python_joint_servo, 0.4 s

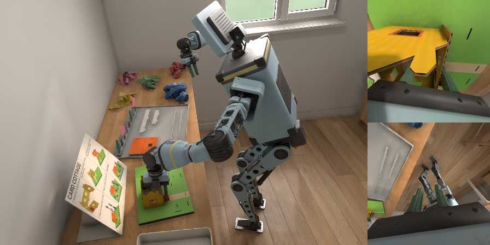R joints 131 49 -95 104 -57 97 -96, 423 -216 242, -34 16 -93, -45 -89 0, 30. L joints 125 89 -119 95 -105 76 119, 370 632 33, -7 23 -97, -95 -32 -1, 54. Torso joints 417. Base. Camera -99 1396 1036, 30 -77 -57, -95 -30 -10
right.servo_j([2.287, 0.860, -1.667, 1.824, -0.993, 1.684, -1.676])
right.gripper.move(0.030)
left.servo_j([2.183, 1.553, -2.083, 1.651, -1.826, 1.328, 2.068])
left.gripper.move(0.054)
torso.move(0.417)
base.move(0.000, 0.000, 0.000)

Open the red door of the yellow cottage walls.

left.servo_j([2.169, 1.572, -2.080, 1.695, -1.911, 1.331, 2.011])
left.gripper.move(0.055)
